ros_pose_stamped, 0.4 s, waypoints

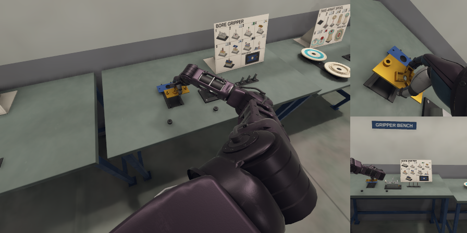R 529 -375 87, 1 3 -100, 96 -30 0, 56, tips 13 4 105, 20 72 105, 5 72 105, -8 34 48, -18 34 44. Base. Camera 108 -46 618, 45 -33 -83, -60 -80 0
pose: {position: {x: 0.5291, y: -0.3749, z: 0.0872}, orientation: {x: -0.805, y: -0.594, z: -0.013, w: 0.008}}
gripper: {position: 0.0558}
thumb: {thumb_x: 0.0126, thumb_y: 0.0040, thumb_z: 0.1046}
index: {index_x: 0.0197, index_y: 0.0723, index_z: 0.1053}
middle: {middle_x: 0.0053, middle_y: 0.0724, middle_z: 0.1055}
ring: {ring_x: -0.0080, ring_y: 0.0344, ring_z: 0.0481}
little: {little_x: -0.0179, little_y: 0.0338, little_z: 0.0439}
base: {forward: 0.0000, left: 0.0000, turn_left: 0.000}

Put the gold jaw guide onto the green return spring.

pose: {position: {x: 0.4995, y: -0.4454, z: 0.1455}, orientation: {x: -0.805, y: -0.593, z: -0.015, w: 0.010}}
gripper: {position: 0.0409}
thumb: {thumb_x: 0.0126, thumb_y: 0.0155, thumb_z: 0.1045}
index: {index_x: 0.0198, index_y: 0.0669, index_z: 0.1053}
middle: {middle_x: 0.0052, middle_y: 0.0669, middle_z: 0.1049}
ring: {ring_x: -0.0090, ring_y: 0.0355, ring_z: 0.0469}
little: {little_x: -0.0180, little_y: 0.0349, little_z: 0.0428}
base: {forward: 0.0001, left: -0.0001, turn_left: 0.000}
